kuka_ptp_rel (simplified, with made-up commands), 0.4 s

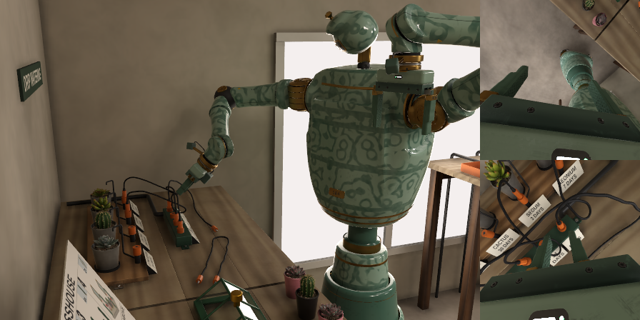R joints 87 73 -114 121 57 -95 151, 426 -448 116, 43 -51 -75, -81 -59 -7, 32. L joints 170 59 -137 119 -91 116 -172, 330 308 432, 0 0 -100, 1 -100 0, 110. Torso joints 392. Base. Camera 1240 855 613, -62 -75 -25, -77 64 -1

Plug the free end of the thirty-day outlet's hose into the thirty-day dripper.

R: PTP_REL {A1 2.43, A2 4.12, A3 5.34, A4 -0.06, A5 17.30, A6 9.62, A7 -4.10}
L: PTP_REL {A1 0.06, A2 0.03, A3 0.00, A4 0.04, A5 -0.01, A6 0.03, A7 0.01}
